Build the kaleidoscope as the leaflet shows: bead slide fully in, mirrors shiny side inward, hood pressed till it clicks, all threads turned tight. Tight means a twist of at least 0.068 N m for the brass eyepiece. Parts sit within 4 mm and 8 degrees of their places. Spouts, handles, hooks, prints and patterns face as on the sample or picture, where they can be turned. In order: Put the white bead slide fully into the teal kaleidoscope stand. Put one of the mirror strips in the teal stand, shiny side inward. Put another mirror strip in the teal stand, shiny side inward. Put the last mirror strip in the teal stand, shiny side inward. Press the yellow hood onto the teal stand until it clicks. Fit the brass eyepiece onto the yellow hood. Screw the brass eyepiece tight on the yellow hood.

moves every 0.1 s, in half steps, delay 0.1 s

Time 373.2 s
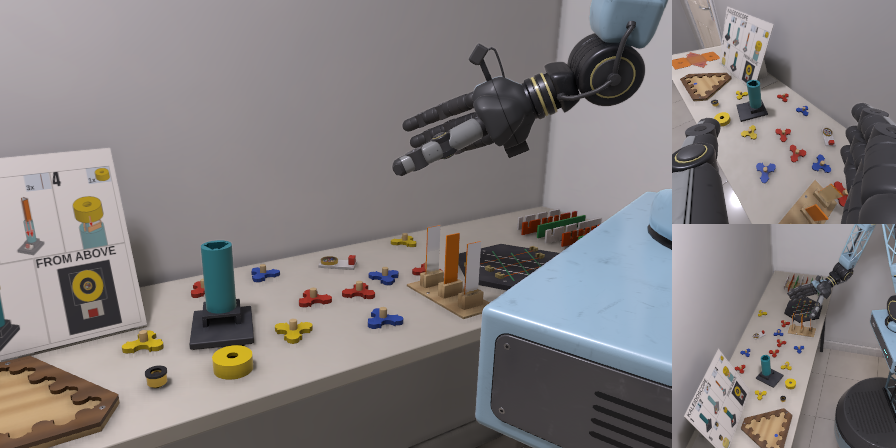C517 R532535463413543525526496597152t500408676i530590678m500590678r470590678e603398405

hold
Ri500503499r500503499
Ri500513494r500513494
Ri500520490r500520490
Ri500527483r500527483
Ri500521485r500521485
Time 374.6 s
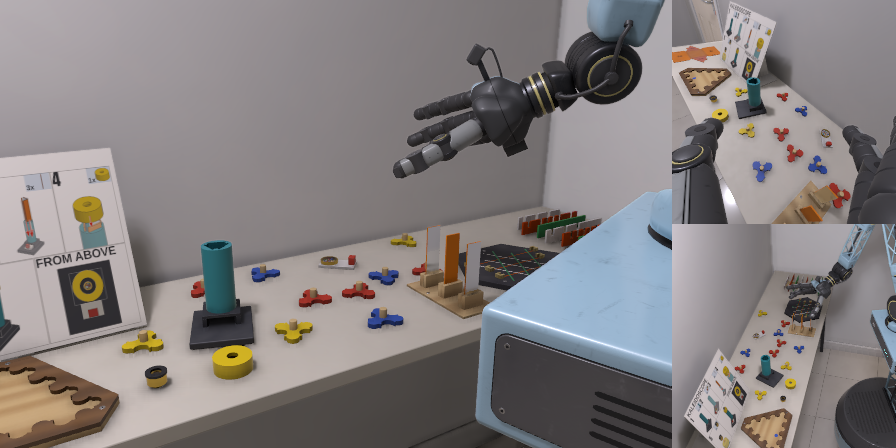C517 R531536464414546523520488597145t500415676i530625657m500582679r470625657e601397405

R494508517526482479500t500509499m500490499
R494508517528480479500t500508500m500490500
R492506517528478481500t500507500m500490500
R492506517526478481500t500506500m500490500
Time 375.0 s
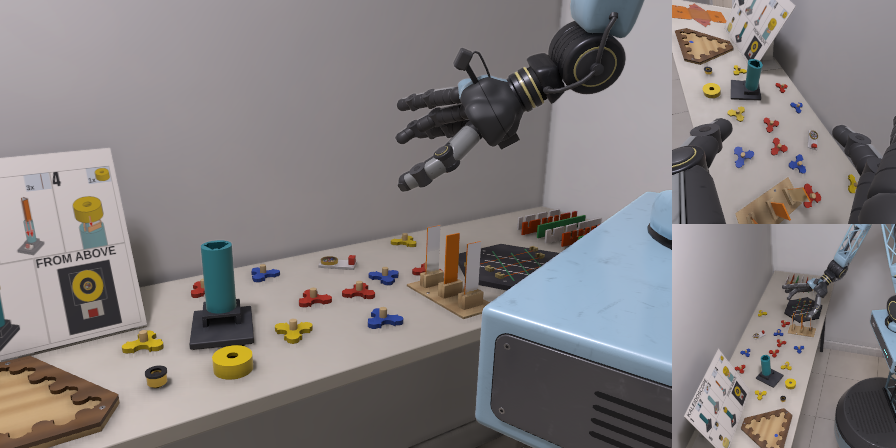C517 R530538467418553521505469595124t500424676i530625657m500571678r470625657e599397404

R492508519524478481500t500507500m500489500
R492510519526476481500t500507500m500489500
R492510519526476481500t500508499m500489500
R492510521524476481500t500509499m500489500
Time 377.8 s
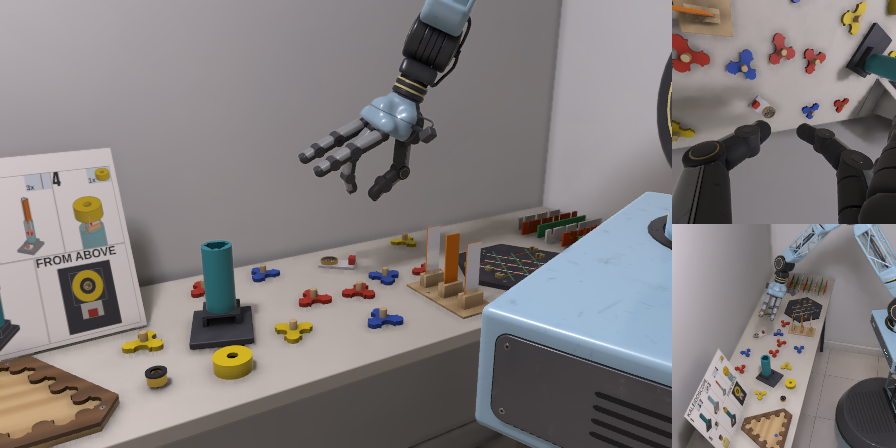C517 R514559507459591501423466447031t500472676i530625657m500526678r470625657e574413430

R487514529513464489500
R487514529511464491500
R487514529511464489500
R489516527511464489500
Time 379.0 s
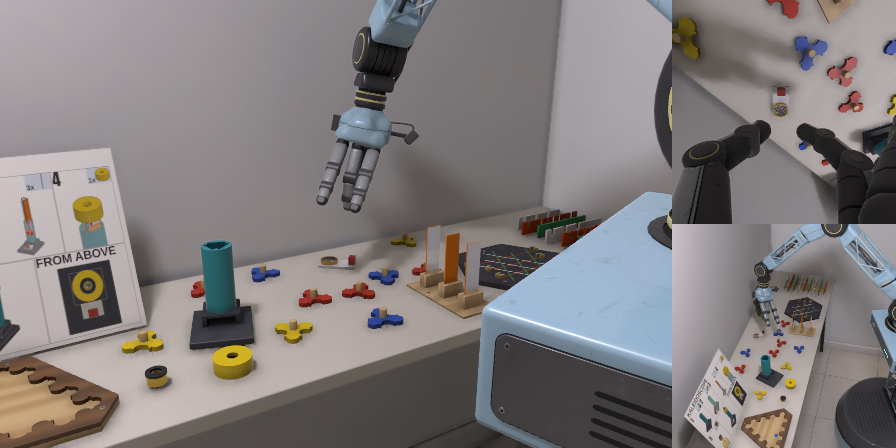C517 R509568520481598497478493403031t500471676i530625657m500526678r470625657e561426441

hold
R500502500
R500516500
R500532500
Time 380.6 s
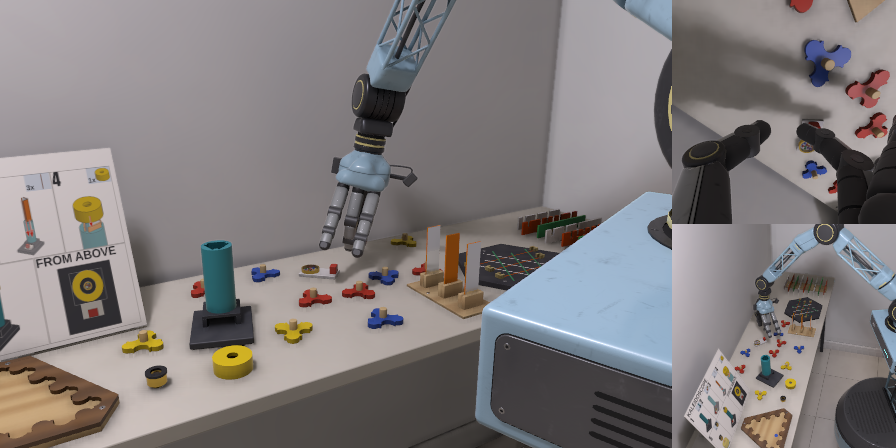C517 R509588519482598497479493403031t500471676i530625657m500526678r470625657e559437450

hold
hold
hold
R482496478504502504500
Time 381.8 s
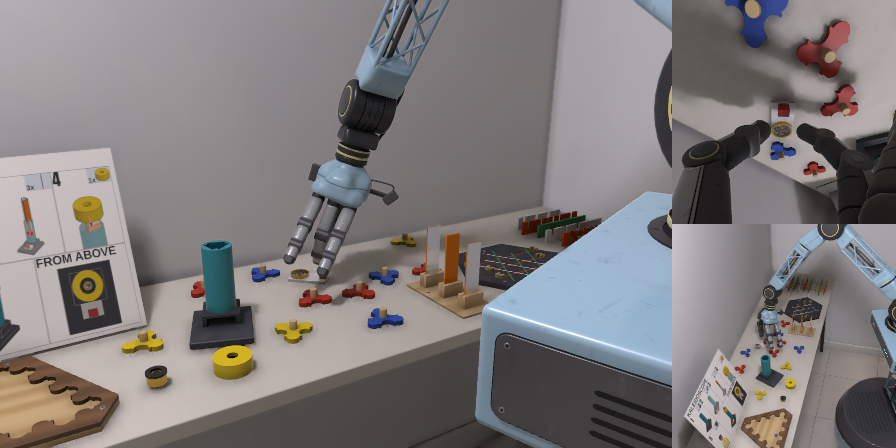C517 R494588502470595502476494403031t500471676i530625657m500526678r470625657e560431445

R502514498498500500500t500501500m500499500
R502526498
R502532498t500505499i500498502m500492498r500498502
R502526500t500502500i500500499m500498500r500500499
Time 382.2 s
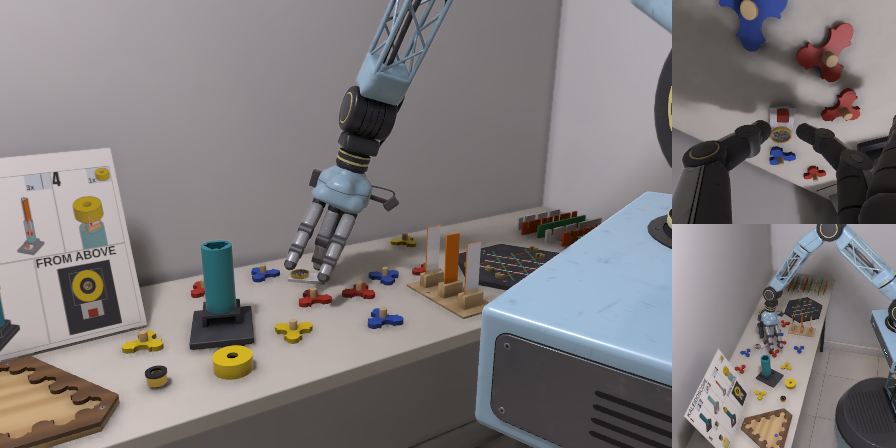C517 R495592501470595501476493403028t500473675i530624657m500524677r470624657e560434448

R502524498t500505501m500496501
R500520500t500507500i500501499m500495501r500501499
R500512500t500510500m500491500
Rt500505500m500495500
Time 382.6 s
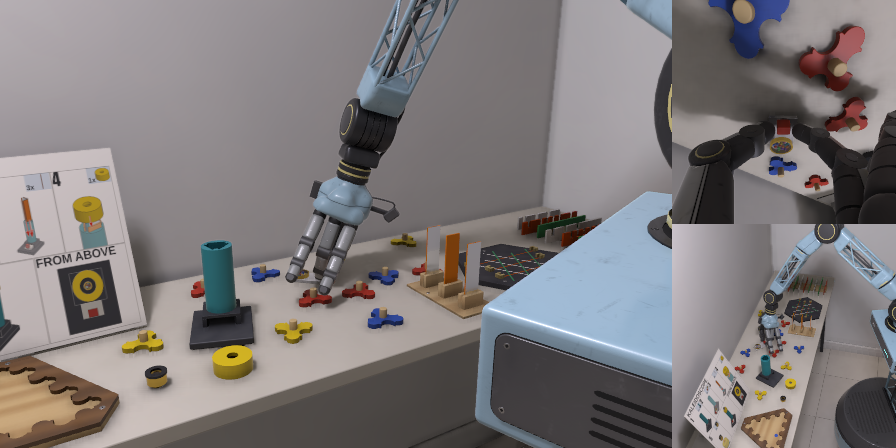C517 R495597501470595501476493403017t500478676i530621660m500519678r470621660e560436449

Rt500501500m500499500
Rt500505498i500500499m500491496r500500499
Rt500510496i500496503m500483493r500496503
R500498500t500513494i500493506m500480491r500493506
R500486500t500510495i500493505m500484493r500494505
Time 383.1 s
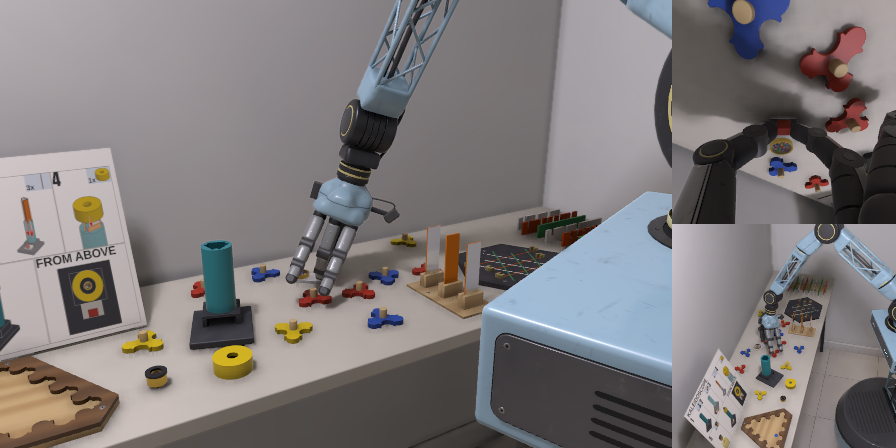C517 R495597501470595501476493403012t500481676i530617664m500516678r470617664e560436449

R500470500t500507497i500495504m500489496r500495504
R500458500t500505498i500495503m500491497r500495503
R500454500i500494504r500496503
R500462500
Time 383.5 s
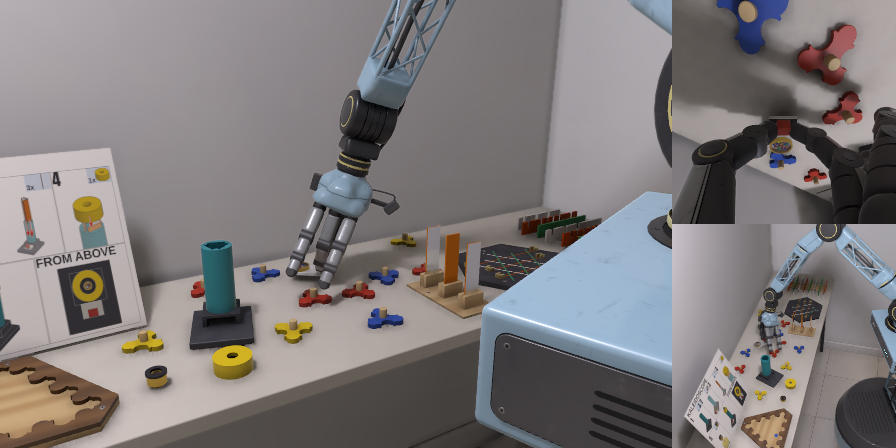C517 R495590501470595501476494403012t500481675i530609669m500516678r470608670e561431446

R500472500i500495503
R500486500t500507498m500489496r500501499
Rt500508497m500487495
Rt500510497i500498501m500485494
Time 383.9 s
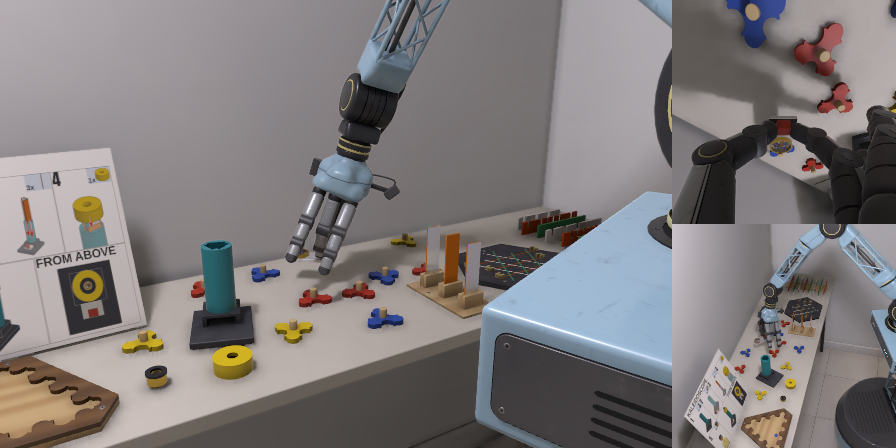C517 R495585501470595501476494403012t500481675i530604672m500516678r470607671e561429444

Rt500511496i500498501m500483493
R500498496500502500500t500513495i500497501m500480491
R501492474500510500500
R503484445500518498500i500497501e478460460
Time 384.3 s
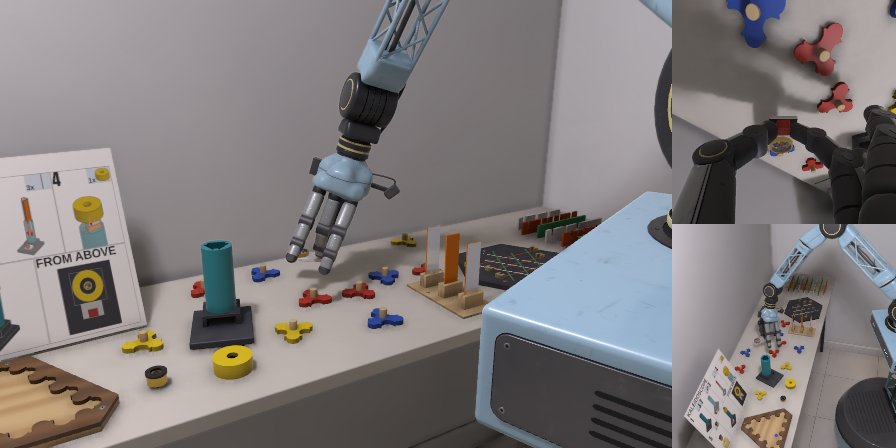C517 R495585501470595501476493403012t500481675i530601674m500516678r470603673e561429444

R501478415500528496500i500496502
R498476398500536496500
R495478390500538496500i500496502
R489482391498538498500
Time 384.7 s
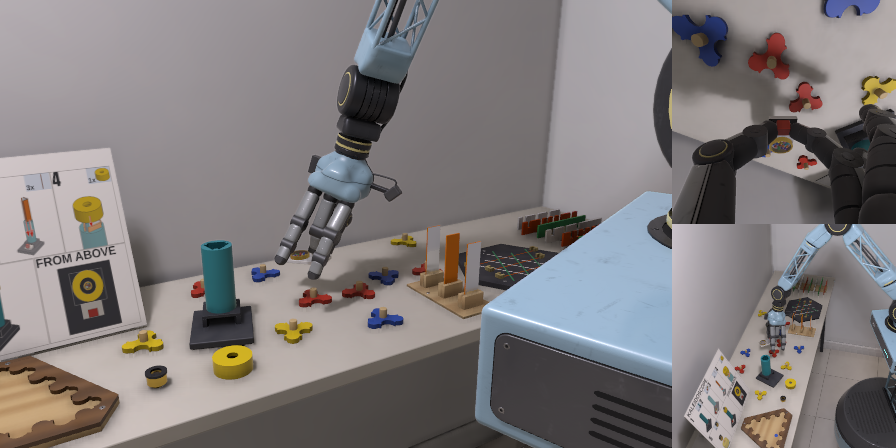C517 R495581485472596506458494410011t500481675i530597675m500516677r470603673e556418433

R484490397498536498500
R480496404500532498500
R477500412500530498500
R474502420500528498500
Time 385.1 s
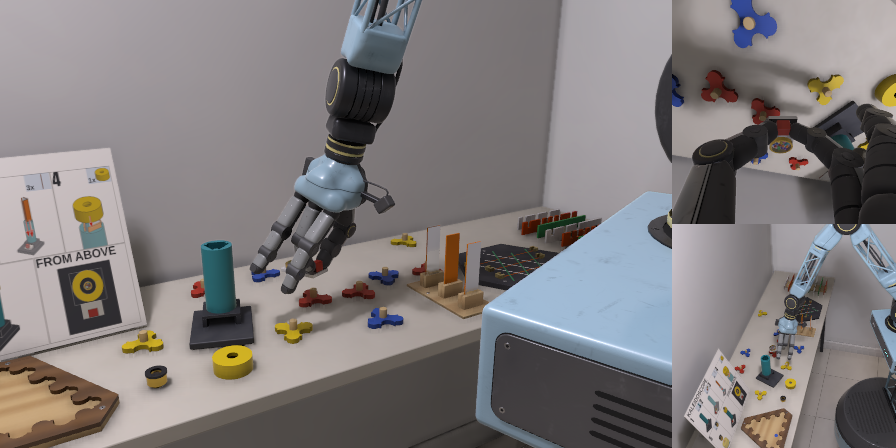C517 R492579463475596513435494424011t500481675i530595677m500516677r470603673e546409417

R474504426500526500500
R471504431502524500500
R469506435502524500500
R463510435500524500500
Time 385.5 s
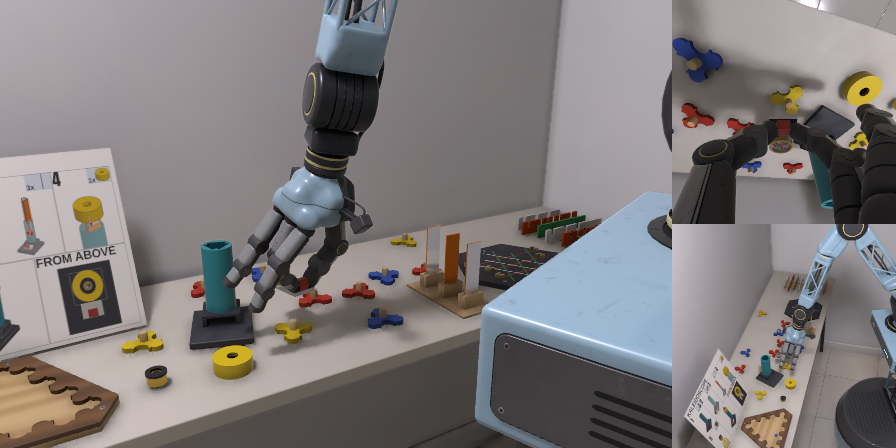C517 R486580448478596518421494439011t500481675i530595677m500516677r470603673e533406405

R462512438500526502500
R458512438502526502500e439508438
R454512438502526502500e439510436
R445516435502528502500e435514430
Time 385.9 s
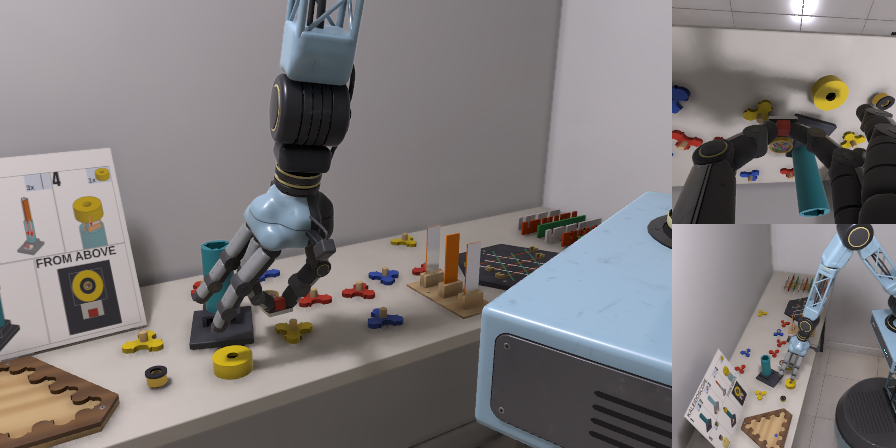C517 R478582434481595523411493456011t500481675i530595677m500516677r470603673e518407389

R439518432502528502500e435520430
R442518440502528504500
R451514455504524504500e457518456
R463510468502516504500e471514471
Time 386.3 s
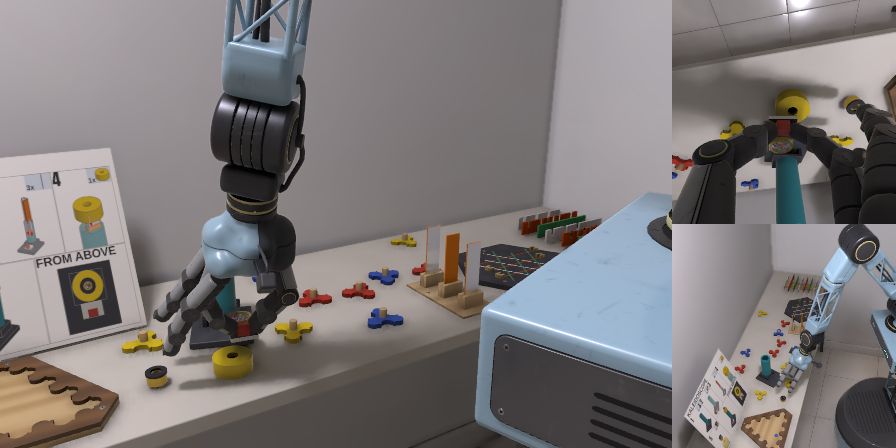C517 R467585422484595527404492473011t500481675i530595677m500516677r470603673e508411379

R482506484500508502500e484506485
Re496502496
Rt500510496i500499500m500484494
Rt500506498m500491497r500504497
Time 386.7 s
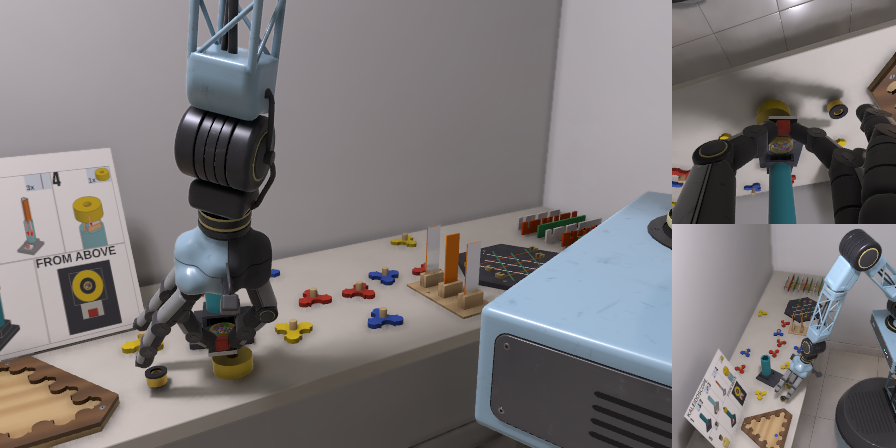C517 R462587417485594530402491480011t500481675i530595677m500516677r470603673e504413375

R500498500m500492497
Rm500491497
R495500513t500506498r500506496e503502514
R491500531498502500500e505506534
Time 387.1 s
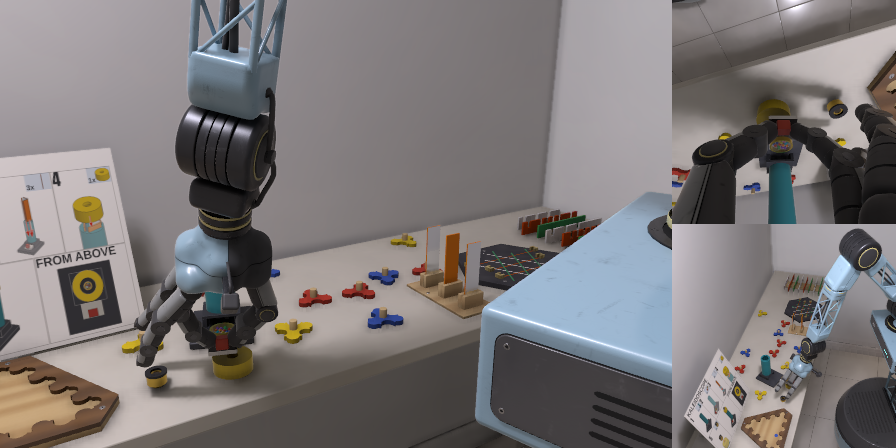C517 R462587418485594530402491480012t500481675i530594677m500516678r470601674e504412375

R489502545496502500500e509508547
R487502552494500499500e516510563
R487506548e519512566
R490512539496500500500e509516553
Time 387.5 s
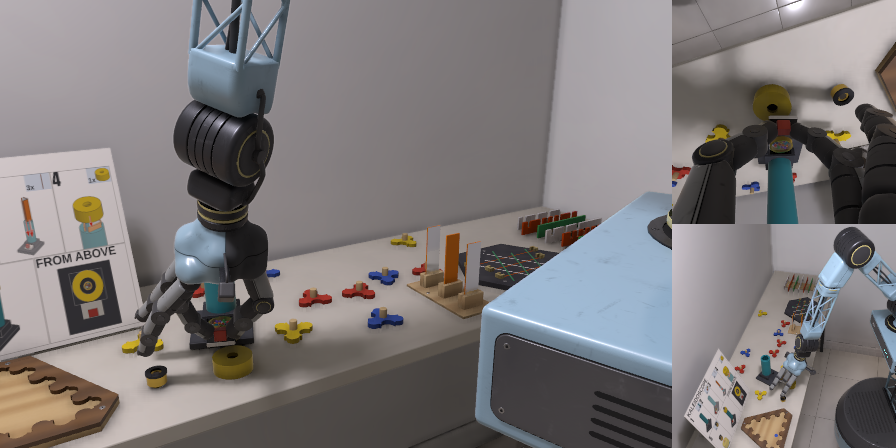C517 R460587427486595527402491481012t500481675i530594677m500517678r470603674e507415388

R493516527
R493518515
R499516508502500500500
R500510504
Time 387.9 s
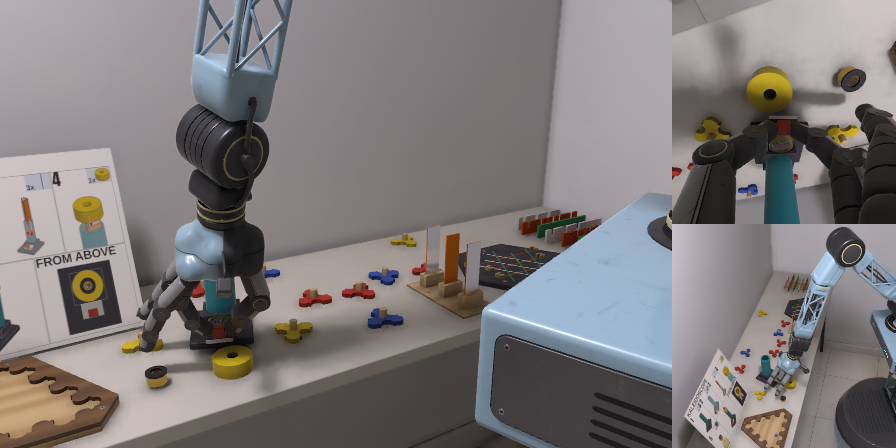C517 R458591432486596526402491481013t500481675i530594677m500517678r470603674e506417392

hold
hold
hold
R500502502502500502500t500507498i500501500m500489496e488502483
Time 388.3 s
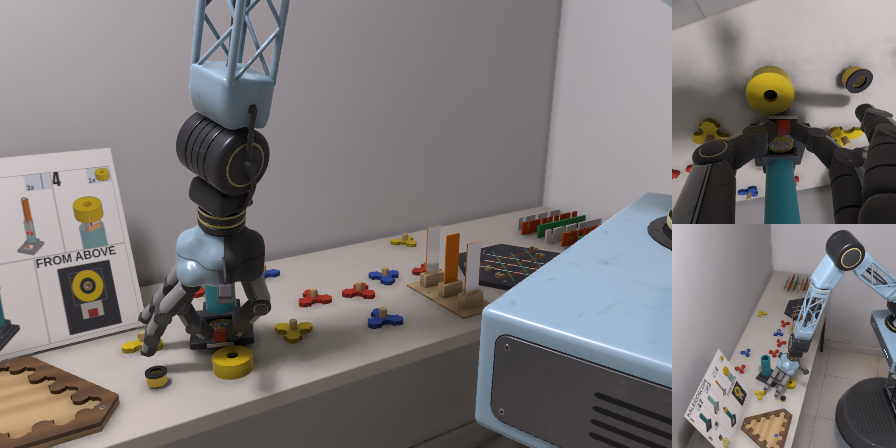C517 R458592432486595527402491481013t500481675i530594677m500517678r470603674e504418390

R502504502504498504500t500508497m500487495e479504468
R504504498504498502500e476504462
R504502504e481504472
R499502512504500500500e489506489
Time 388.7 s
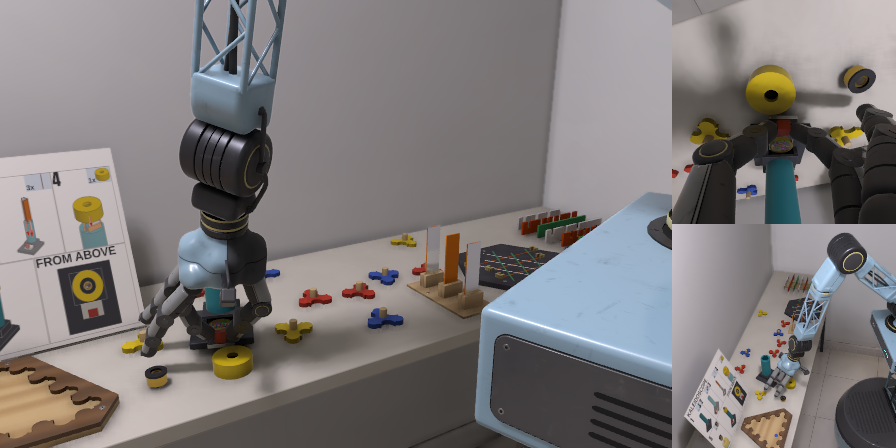C517 R458593433484595528403490480012t500481675i530595676m500516678r470603674e500419385

R498504520504500502500e497506508
R498504518504500502500e504506520
R497502514504500500500e506502519
Re503502512
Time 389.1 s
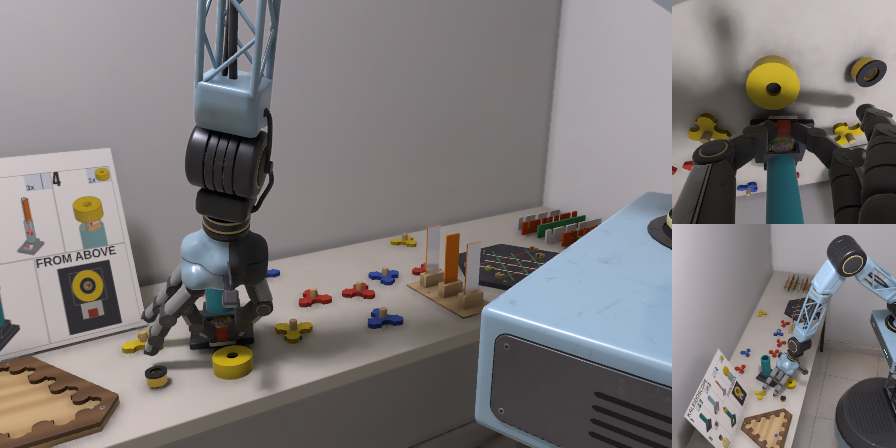C517 R458593436484594531403490480012t500481675i530595677m500516678r470603674e500420386

Re502500504
Re502500502
Re500498500
Re500498500
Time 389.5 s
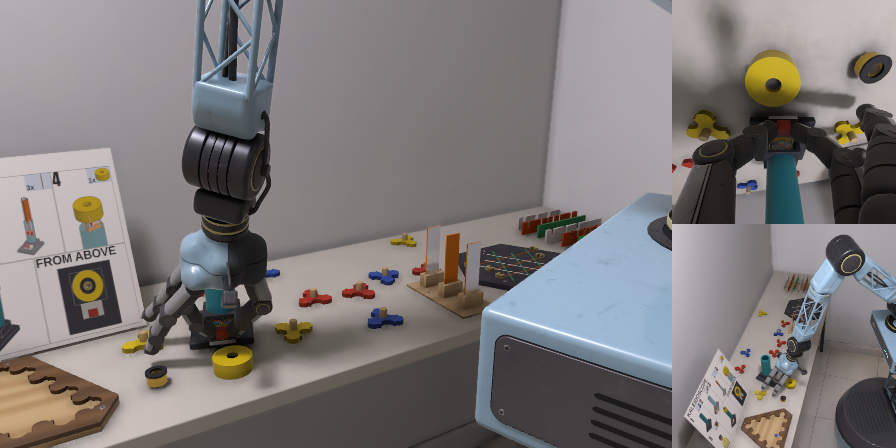C517 R458593437484594532403491479012t500481675i530595677m500516678r470603674e500421387

Re500500500
Re500500500
Rt500509497m500486494
R498502504m500484494
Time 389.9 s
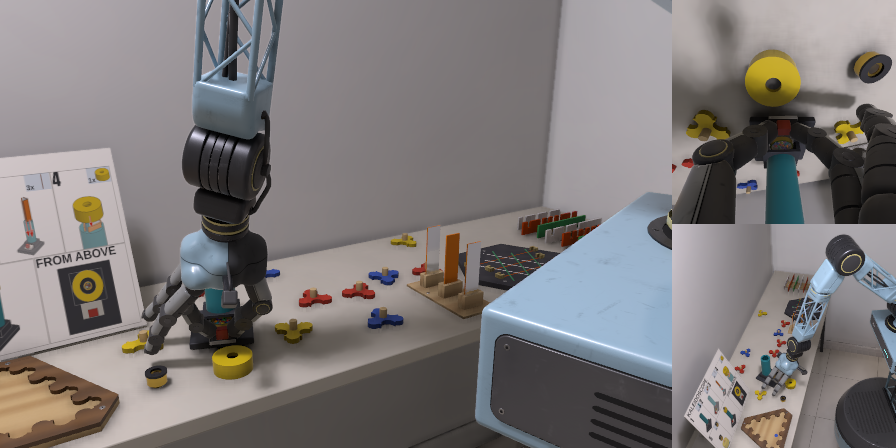C517 R458593437484594532403491479012t500481675i530595677m500516678r470603674e500420387

R495506511500502500500
R493506515t500510496m500483493
R494506519t500513495m500480491
R496506521t500515494m500476490
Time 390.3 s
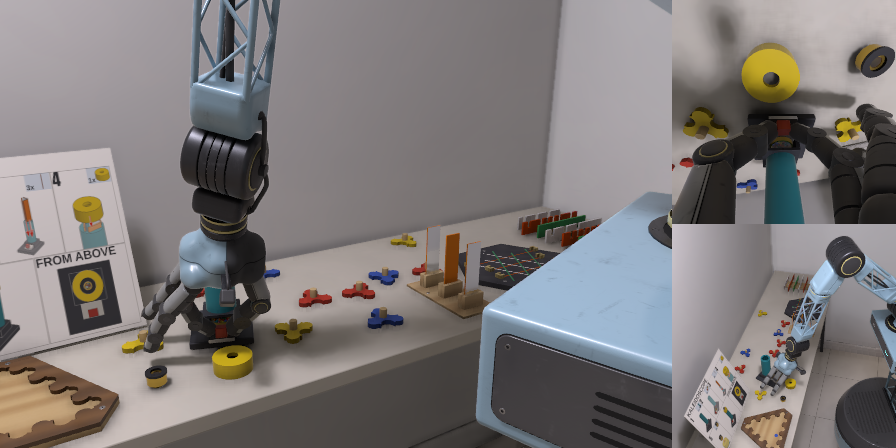C517 R457594439484594532402490480011t500481675i530595677m500516677r470603674e498422385

R496504522t500517493m500473488
R496504521t500519491m500470485
R496504521t500522490m500467483
R496504521
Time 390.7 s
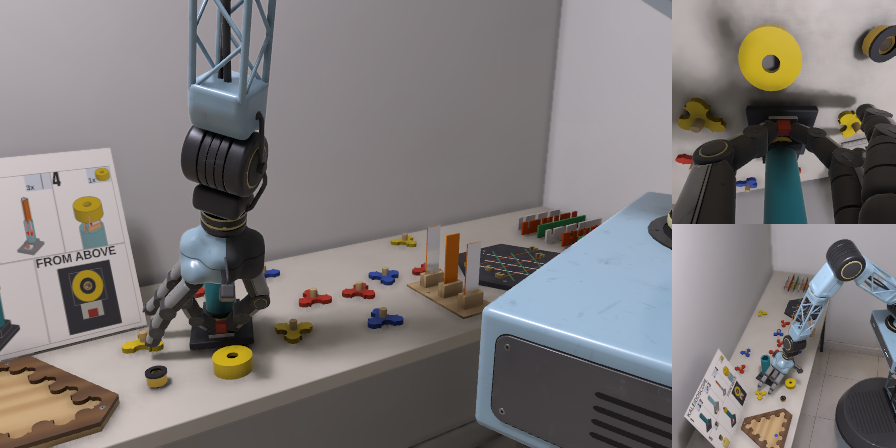C517 R457594442485594532402491480011t500482675i530595677m500516677r470603674e496423383

R496504521
R497504514
hold
R498502502
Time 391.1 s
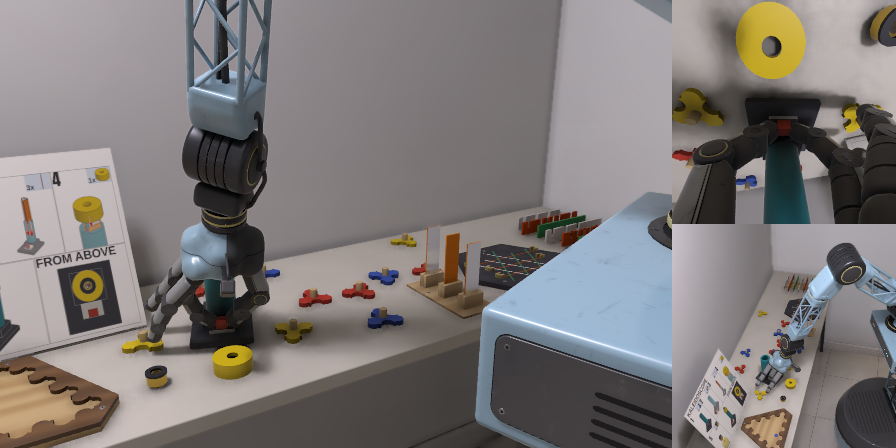C517 R456594445485594532402491480011t500482675i530595677m500516677r470603674e493424381

R500498500
hold
R500498500
Rt500518493i500499500m500473487
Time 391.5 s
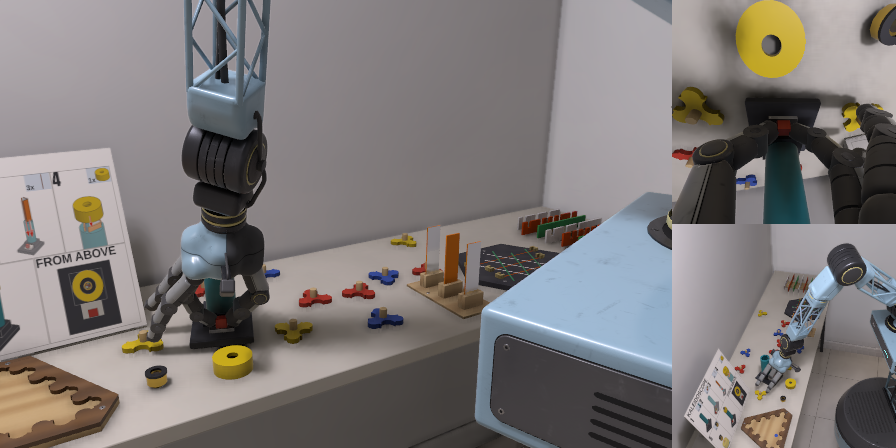C517 R456593445485594532402491480011t500482675i530595677m500516677r470603674e493424380

Rt500512495i500497501m500481492r500504498
Rt500508497i500498501m500487495
Rt500503499i500501500m500494498r500501499
Rt500500499m500499500r500498501
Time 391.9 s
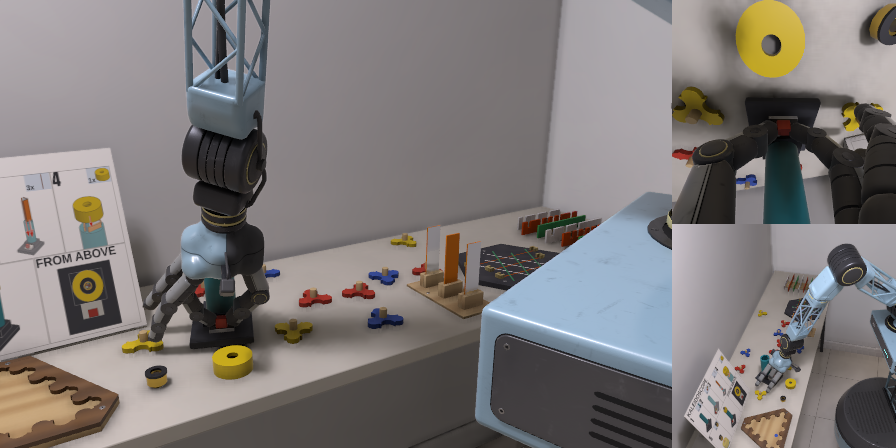C517 R456593445485594532402491480012t500481675i530593677m500516678r470605672e493424379

Rt500500499m500500499r500497502
Rt500500499m500500499r500496503
Rt500499500m500500499r500498502
Rt500498500i500506497m500503500r500504497
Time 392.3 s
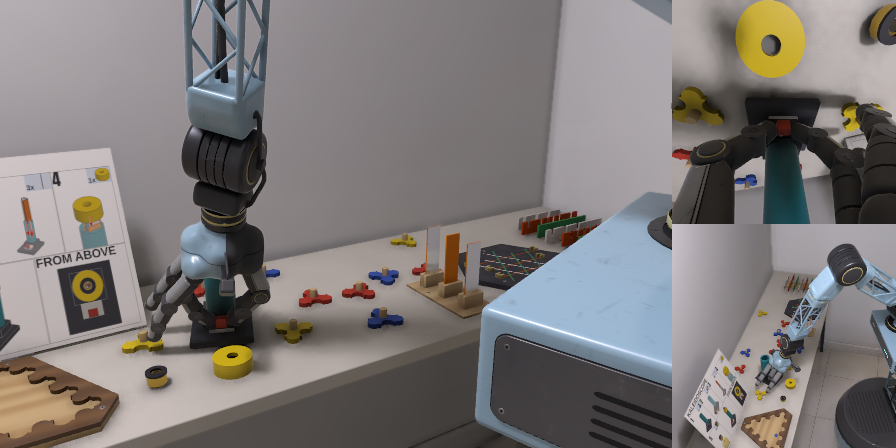C517 R456593445485594532402491480016t500479675i530594677m500518677r470601674e493424379

Rt500494500i500511494m500506500r500510494
Rt500494501i500517490m500506501r500516489
Rt500496501i500516490r500513491
Ri500516489r500514489
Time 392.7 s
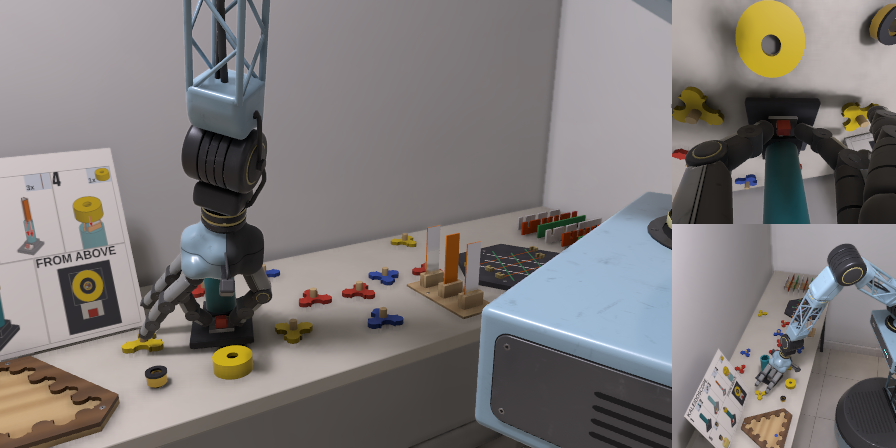C517 R456593445485594532402491480026t500474676i530611668m500524678r470613666e493424379

Ri500513490r500510491
Rr500508493
Ri500505496
R500498500t500501500m500498500r500503498
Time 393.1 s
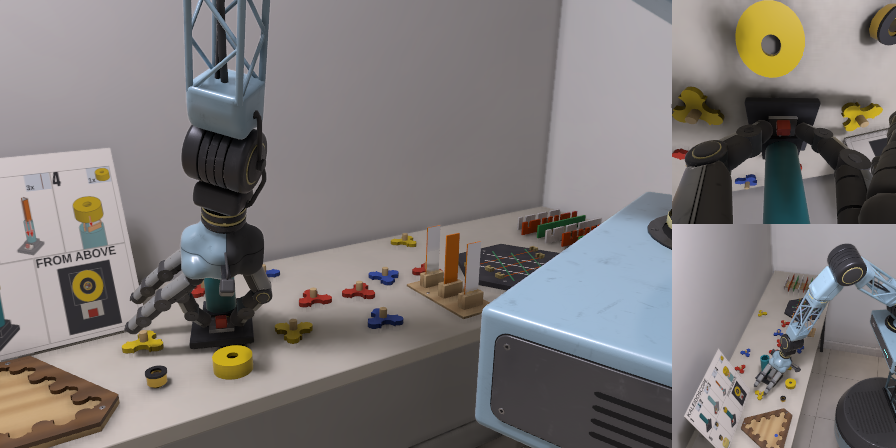C517 R456593445485594532402491480027t500473676i530623659m500524678r470623658e493424379

R502482496t500504500i500501499m500496500e499492472
R503464490t500505499i500499501m500492498r500499501e499484446
R514460482t500501500i500500499m500499500r500499500e514472456
R526468475500502502500t500501500m500498500e535462492
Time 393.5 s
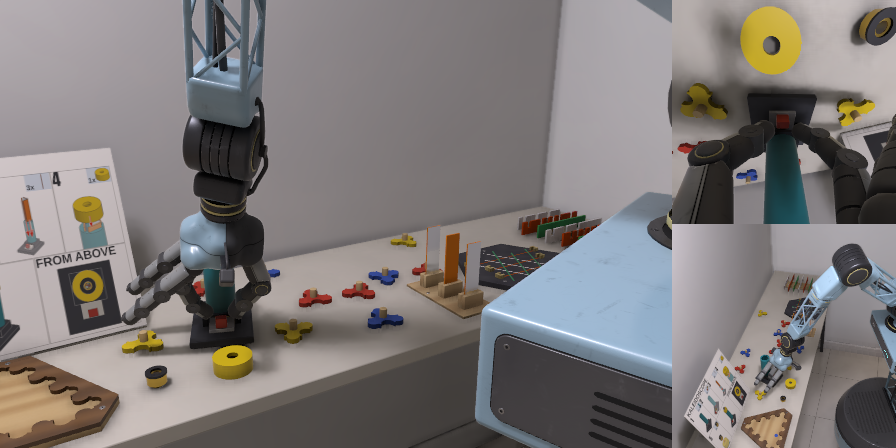C517 R456588444484594532402490480019t500477676i530624657m500519677r470624657e493423374

R544478473500506502500t500507498i500498502m500489497r500497503
R555482470498510502500t500501500i500503497m500499500r500501499e565456544
R559484470498510504500m500503501r500501499e569458545
R574480474494516505500i500504496e572458541
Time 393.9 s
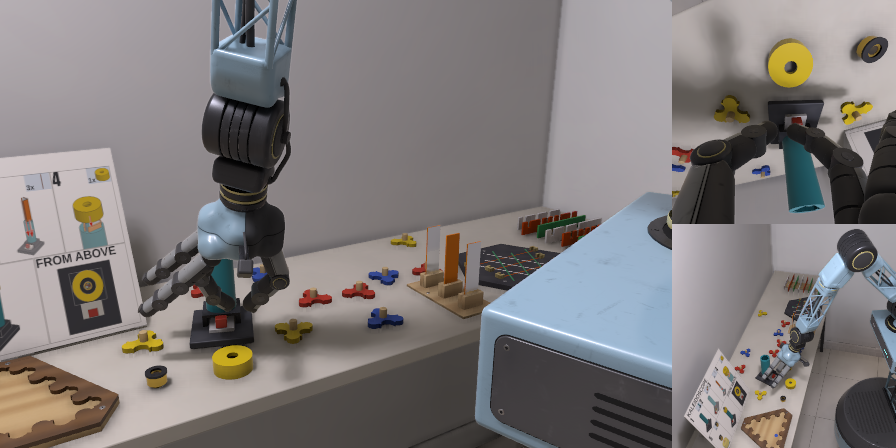C517 R466583438484593533402489485012t500480675i530621660m500515677r470623659e503414378

R592476471493522507500i500503497r500503497e584454540
R603470482491528507500r500503497e590454537
R602472496488530505500r500503497e585460526
R599470508486532505500i500503497e578462512
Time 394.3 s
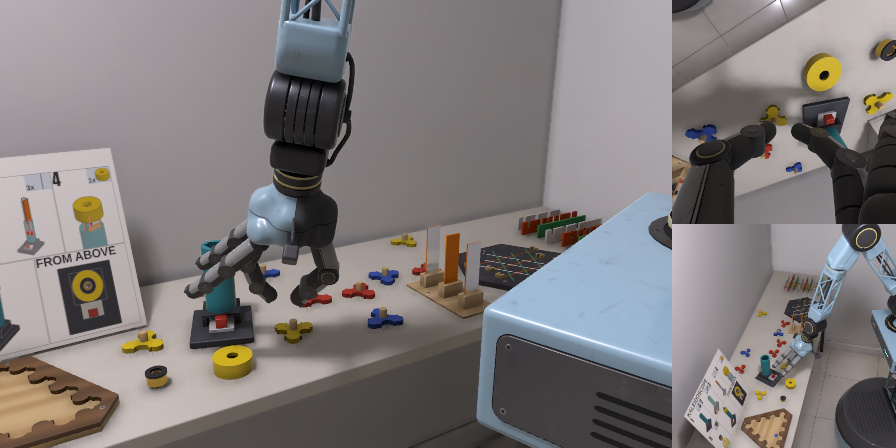C517 R484578434485594531401483502018t500478676i530620661m500519678r470619662e521405386

R601468520487534507500r500503497e566466499
R596470535486536505500i500503497r500506494e549472485
R593472543486536505500i500503497e525480473
R594470557486538505500i500503497r500507494e513486471
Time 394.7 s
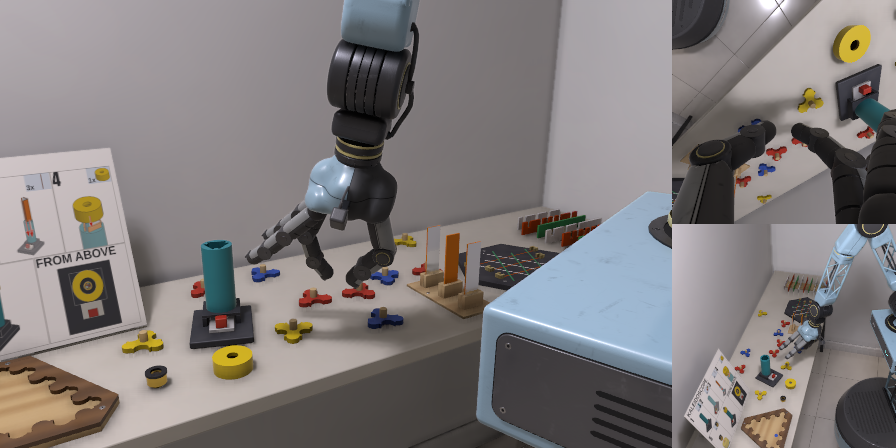C517 R504572438487596525405480526018t500478676i530618662m500519678r470618663e536397388

R593470561486536503500i500503497e506492481
R587478566488536501500r500504497e493502495
R581478570488536501500r500503497
R578480575490534501500
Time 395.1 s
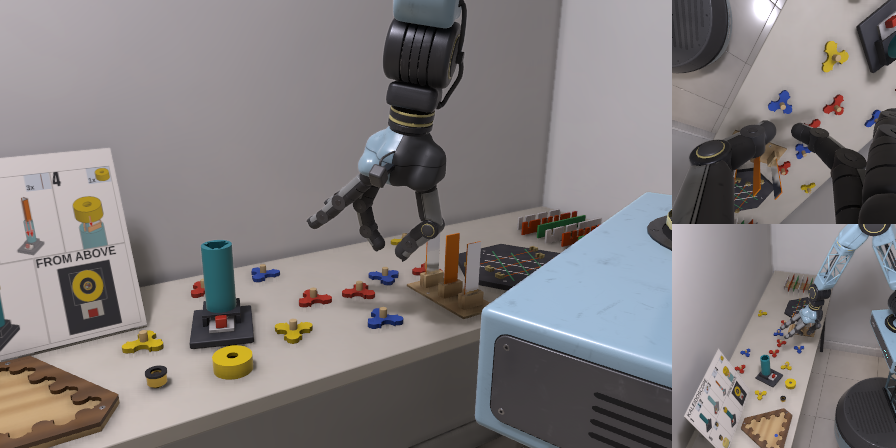C517 R523566451489597520417480552018t500478676i530616664m500519678r470623658e539395384

R574482577490532499500
R572486579490532499500
R572490579490532499500e474528545
R570496577490532499500e469536553
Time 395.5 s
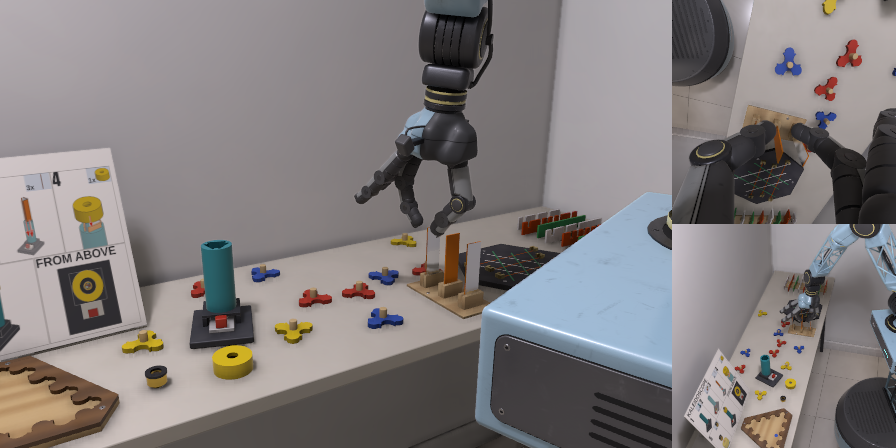C517 R541562469493599513434486574018t500478676i530616665m500519678r470625657e535400393

R566500572490532499500
R548504555492528499500
R529508533494522497500
R511508513496512498500
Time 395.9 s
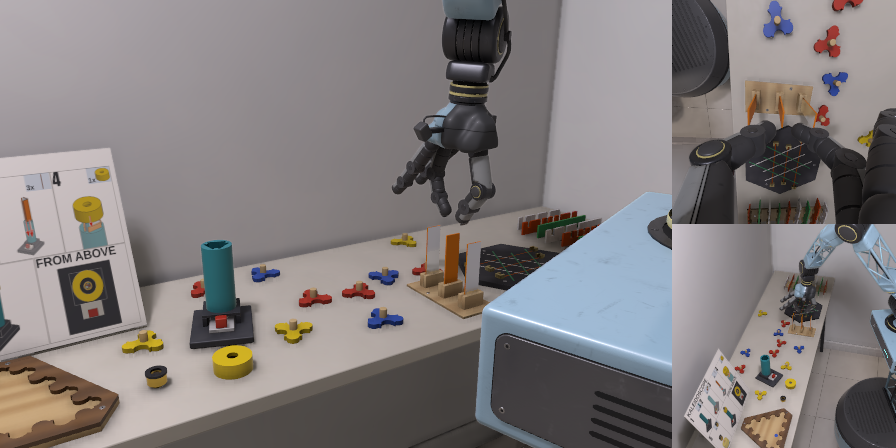C517 R551562480495600508449491586018t500478676i530616665m500519678r470625657e531405401

hold
hold
hold
hold
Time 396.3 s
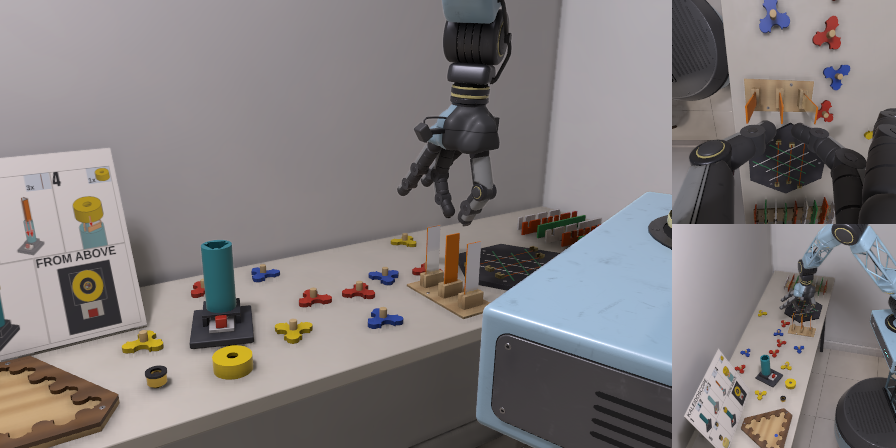C517 R552563481496600506452492587018t500478676i530616665m500519678r470625657e530408404

hold
R496516498t500502500i500509492m500498500
R494532499i500508493m500496499r500499501
R494538499500502498500t500505498i500505496m500492497r500495505
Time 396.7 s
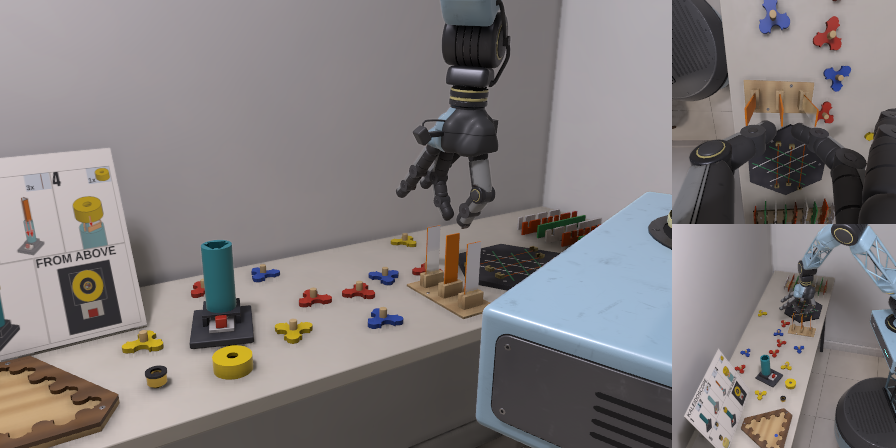C517 R552565480496600506452492588016t500479676i530618663m500518678r470625657e529408404

R496532498t500502500i500506495m500498500r500500501
R498526498t500504501m500498501r500501499
R500522500
Rt500499500m500500501
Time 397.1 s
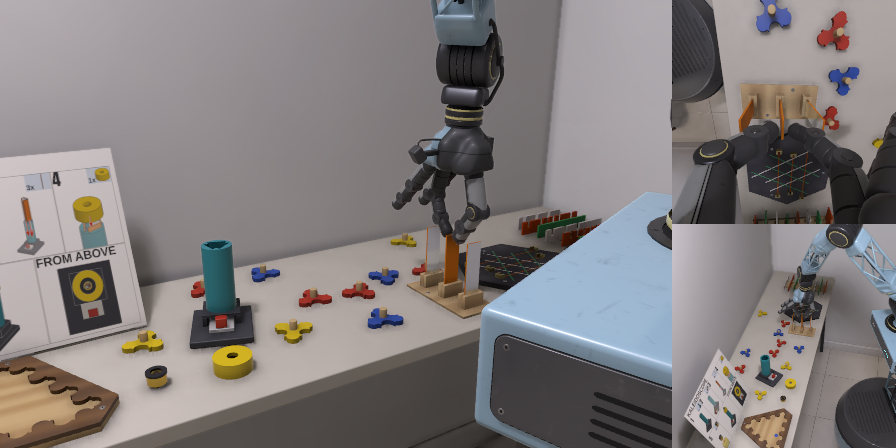C517 R551572481497600506453493588009t500482676i530624658m500514678r470623659e527412409

R498504500t500503499i500499500m500494498r500501499
R500500500t500502500i500501499m500499500r500503497
Rt500504500i500501499m500496500
Rt500504501m500497501
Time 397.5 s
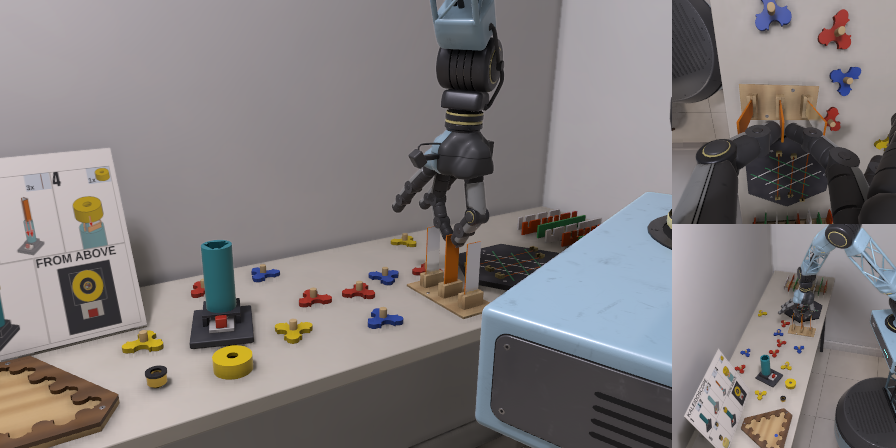C517 R551573480497600506453493588003t500485676i530625657m500512678r470621660e528412410

Rt500504500m500496500
Rt500501500m500499500
Rt500503498i500498502m500494497r500502498
Rt500506497i500493506m500489495r500498501
Rt500508496i500493506m500487494r500494505
